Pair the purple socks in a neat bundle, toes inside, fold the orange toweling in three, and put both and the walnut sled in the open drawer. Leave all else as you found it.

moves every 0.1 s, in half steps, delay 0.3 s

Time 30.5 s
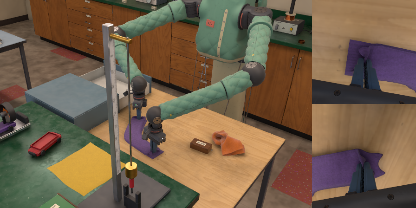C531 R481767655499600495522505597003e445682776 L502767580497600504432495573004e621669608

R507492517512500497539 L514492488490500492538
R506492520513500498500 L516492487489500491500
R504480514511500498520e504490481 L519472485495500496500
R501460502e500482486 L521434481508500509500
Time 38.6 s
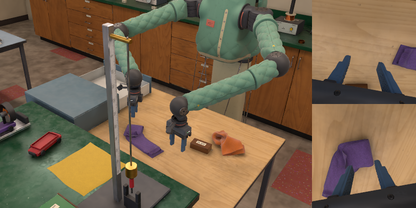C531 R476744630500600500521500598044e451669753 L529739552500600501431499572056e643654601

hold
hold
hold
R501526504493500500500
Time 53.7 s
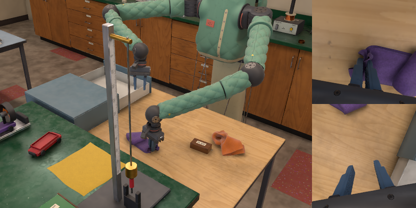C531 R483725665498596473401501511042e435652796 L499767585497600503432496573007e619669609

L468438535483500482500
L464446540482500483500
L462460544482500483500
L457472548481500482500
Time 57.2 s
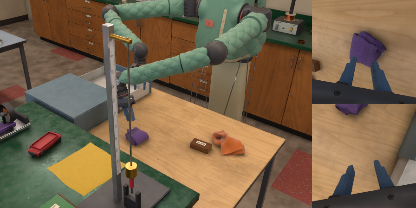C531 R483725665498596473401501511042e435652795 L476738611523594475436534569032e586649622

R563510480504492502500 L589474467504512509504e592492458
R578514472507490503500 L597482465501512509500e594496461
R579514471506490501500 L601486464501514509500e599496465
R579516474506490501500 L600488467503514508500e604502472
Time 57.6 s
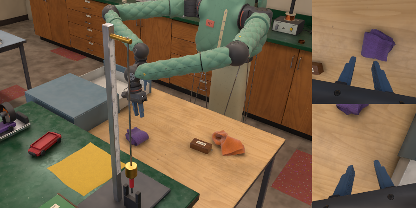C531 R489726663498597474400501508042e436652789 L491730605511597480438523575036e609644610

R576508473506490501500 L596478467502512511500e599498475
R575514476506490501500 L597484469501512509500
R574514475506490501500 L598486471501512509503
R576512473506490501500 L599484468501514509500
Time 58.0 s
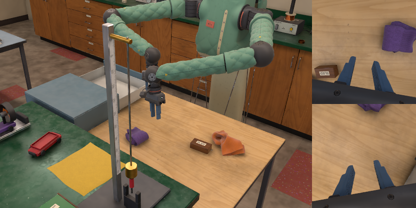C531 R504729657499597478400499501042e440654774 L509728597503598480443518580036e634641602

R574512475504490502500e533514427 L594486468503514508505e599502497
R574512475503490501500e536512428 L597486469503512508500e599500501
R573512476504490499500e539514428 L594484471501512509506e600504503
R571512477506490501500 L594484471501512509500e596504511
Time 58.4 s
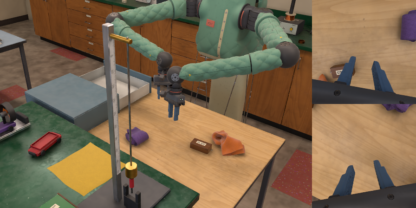C531 R520733651500598482400499494042e446657758 L531725590494598481451514586036e661641600

R574512477506490501500 L594482471501514509500
R573512476504490499500 L595482470501514509500
R573512476503490501500e549514433 L594482471500512507500
R575514476504490502500 L595484470500512507500
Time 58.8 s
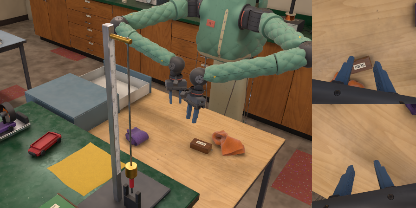C531 R536736645500599486401498486042e455659743 L552723582486598483458510590042e687641602

R573512476506490501500 L595482473501514509504
R573514476504490499500 L597484472501514509500
R574512475504490499500 L595482470501512509500e584506536
R574512477506490501500 L595484470501512509500e578504537
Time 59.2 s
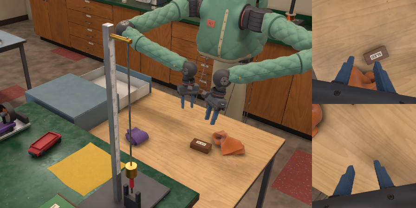C531 R552740639500599490402498478042e465661730 L572719575478596485467507594042e710642609

R574512477504490502500 L595482470501512509500e572504539
R573512476504490502500 L595482473501514509500e567506539
R573510476504492499500 L595482473501514509503e560504539
R573512476504490499500 L595482470501512509500
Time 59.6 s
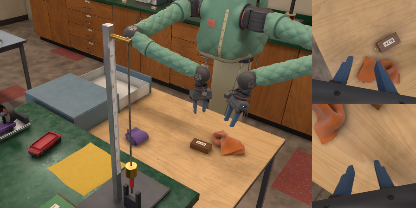C531 R568743632500600494404499471042e477664717 L594717568470595489476504597046e730642619

R573512476504490502500 L594482471501512509505
R573512476504490502500e580512447 L595484473501514509500
R568510479503492501500 L589484475501512509500
R540504488502494499500 L555488485501506504500
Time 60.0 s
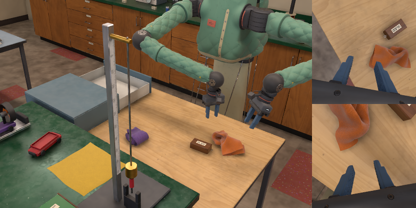C531 R587747625500600498407499463042e491667706 L617713560462592494487501599051e745643629

R513498498
R497498502 L495494503
hold
hold
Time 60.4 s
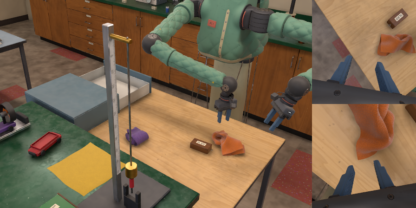C531 R596749622500600500409500459042e500668701 L630711555457590497493500600051e752644635

hold
R503496505 L501498504
hold
R498496504
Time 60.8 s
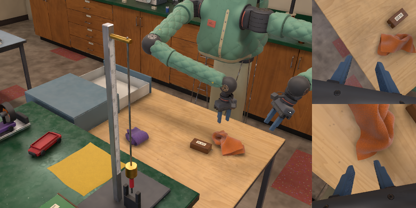C531 R596749622500600500409500459042e500668701 L629711556458591497493500600051e752644635

hold
hold
hold
R503530505498498504500 L501496504
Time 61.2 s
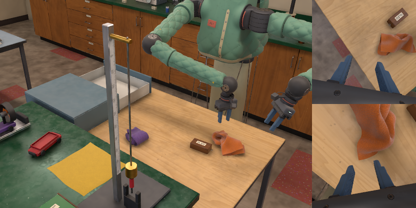C531 R596749622500600500409500459042e499668701 L629711556458591497493500600051e752644635

R504564507496494508500
R504576507496492508500e534534489
R502572506496494508500
R501552504496496505500
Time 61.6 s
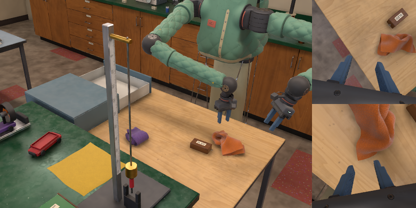C531 R596754622498600499409498458042e501671701 L629711556458591497493500600051e752644635

R498532504498498501489
R494512502
R493502500500500500479
R492502498
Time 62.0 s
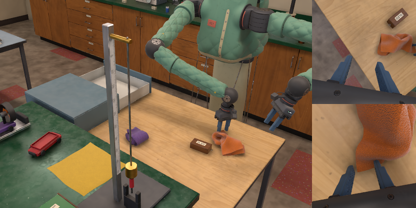C531 R597768623494600497411493454042e504676700 L629712556458591497493500600051e752644635

R492502498500500500490
R491502497
R492502498500500500495
R489502498500500500495
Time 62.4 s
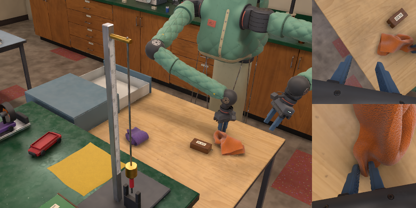C531 R595768622494600497411493454012e504676700 L629711556458591497493500600051e752644635

R489502498
hold
hold
R497502502500500500490
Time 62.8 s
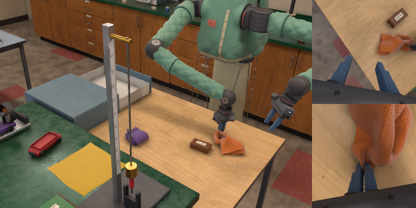C531 R594768621494600497412493454005e503676701 L629711556458591497493500600051e752644635

hold
hold
R491466494
R485430488e497466492
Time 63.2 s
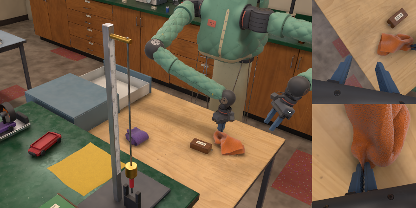C531 R593768621494600497412493454004e503676701 L629711556458591497493500600051e752644635

R483410485e496454491
R486410486500502500500e497458492 L497494507
R483408482500506500500e500462493 L486490519500502507500
R479408480502510499500e500462493 L474484529500502514500
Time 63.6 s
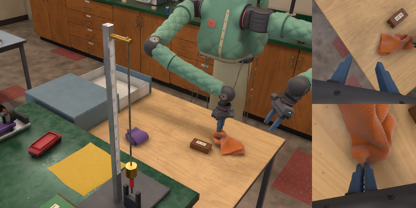C531 R591757618493600497412493454004e501669700 L629712556458591497493500600051e752644635

R477410477501518497500e502462492 L470484534498500516500
R474408472501526497500 L469484537498500516500
R470406469499530496500 L468482535499502517500
R469406468499532496500 L467482537499502517500
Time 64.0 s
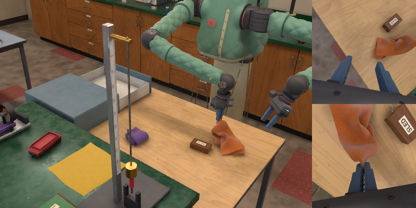C531 R586735613494600497407494463004e498659700 L624709561450586496493500600051e754644637

R469410468501532497500e511464491 L467484537499502517500
R470410469501532497500e514460488 L470484534499502517500
R474412472499532496500 L470484534499502517500
R476416475499530496500 L468484535498500516500
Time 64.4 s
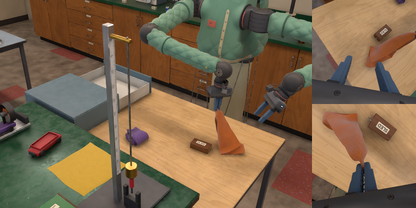C531 R580718606496600499402496483004e496650700 L618707568440580497494500600051e756644639

R478416478501528497500 L468482538497500517500
R481414482501522497500e520464487 L469482537498502518500
R486414486e521460488 L469482537499502517500e494500494
R490412492500504500500e523464487 L470484534499502517500
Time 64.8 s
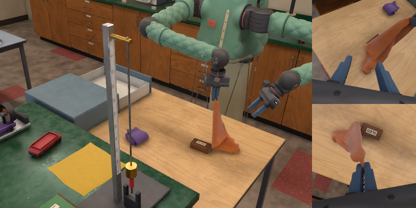C531 R574700600499600500400499505004e496642700 L611704575431572496495500600051e758644641

R493420497e521468491 L470484534499502517500
R499418498e522464490 L470480534498502516500
R499422503e522468490 L469482537498502516500
R501426504e520470494 L470484534500500514500
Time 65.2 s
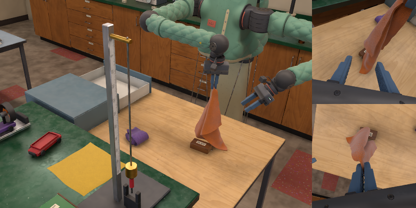C531 R572681597500600500401500511004e497632700 L605701582422563497496500600051e758644641

R501452504 L482488524499500510500
hold
L499496503
hold
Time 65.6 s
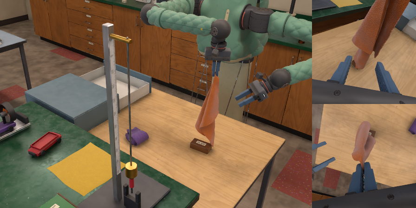C531 R572668597499600500401499510004e498625700 L599698588416555497497500600051e759645641

L498496504
hold
R497494507
hold
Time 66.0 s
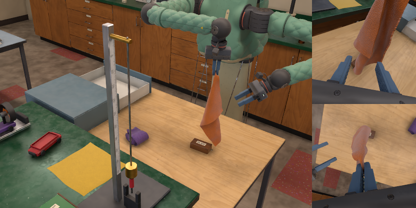C531 R572668597499600500401499510004e498625700 L599698588416554497497500600051e759645641

R499496506
hold
hold
hold
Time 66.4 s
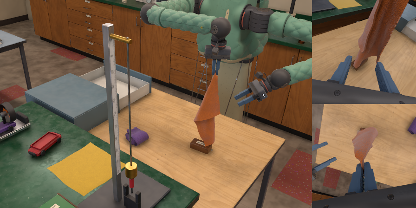C531 R572668597499600500401499510004e498625700 L599698588416554497497500600051e759645642

hold
hold
hold
hold
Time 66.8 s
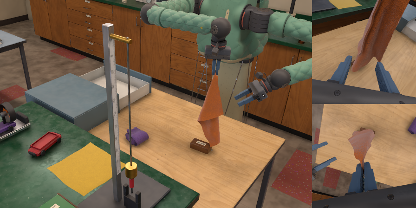C531 R572668597499600500401499510004e498625700 L599698588416554497497500600051e759645641

hold
hold
hold
hold
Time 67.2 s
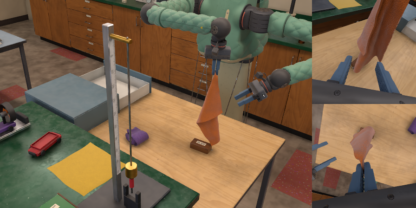C531 R572668597499600500401499510004e498625700 L599698588416554497497500600051e759645641

hold
hold
hold
hold
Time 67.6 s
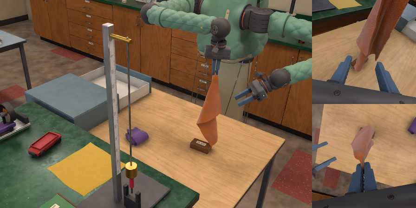C531 R572668597499600500401499510004e498625700 L599698588416554497497500600051e759645641

hold
hold
hold
hold
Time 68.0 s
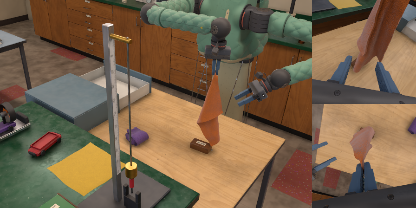C531 R572668597499600500401499510004e498625700 L599698588416554497497500600051e759645641

hold
hold
hold
hold
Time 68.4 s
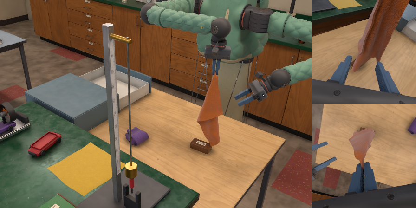C531 R572668597499600500401499510004e498625700 L599698588416554497497500600051e759645641

hold
hold
hold
hold
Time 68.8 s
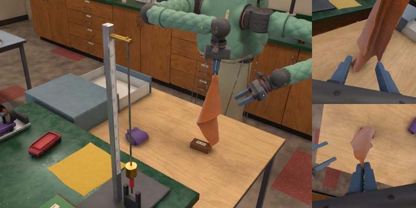C531 R572668597499600500401499510004e498625700 L599698588416554497497500600051e759645641

hold
hold
hold
hold
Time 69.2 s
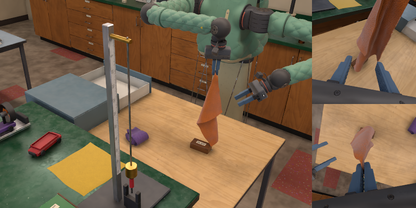C531 R572668597499600500401499510004e498625700 L599698588416554497497500600051e759645641

hold
hold
hold
hold
